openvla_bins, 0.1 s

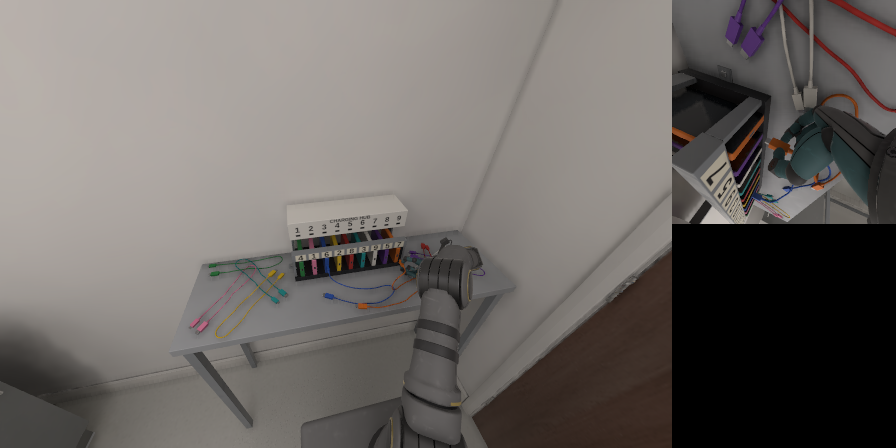R 228 143 802, -92 -23 31, -2 83 56, 3, tips 15 27 90, 15 49 92, 5 37 53. Base. Camera 1504, 0 -81 -59

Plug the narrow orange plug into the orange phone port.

128 126 131 132 131 129 2 128 128 128 128 128 128 128 128 128 128 128 128
